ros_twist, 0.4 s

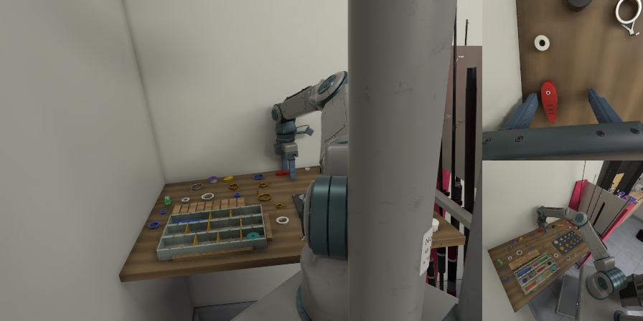R 599 -410 18, -1 0 -100, -88 47 1, 77. Base. Camera -170 331 485, 77 -53 -35, -60 -79 -12

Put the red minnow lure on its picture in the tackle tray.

twist: {linear: {x: 0.000, y: 0.000, z: -0.002}, angular: {x: 0.00, y: 0.00, z: 0.00}}
gripper: {position: 0.037}
cmd_vel: {linear: {x: 0.000, y: 0.000}, angular: {z: 0.000}}
